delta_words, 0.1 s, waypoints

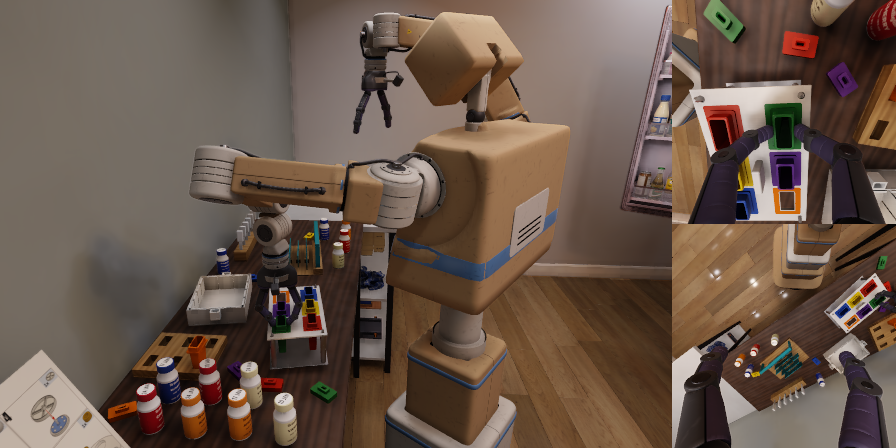R 103 171 1256, -2 100 1, -67 0 -75, 126, tips 0 -74 146, 0 74 147. L -137 578 902, 2 100 0, -99 2 -12, 21, tips 0 19 146, 0 -19 147. Base. Camera 683, 0 35 94, 100 1 0

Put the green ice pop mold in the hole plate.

R right 0 tipaway 0i500500500 L left 2 up 16 near 1 tipaway 0 open 17t500509500i500491500 B500501500
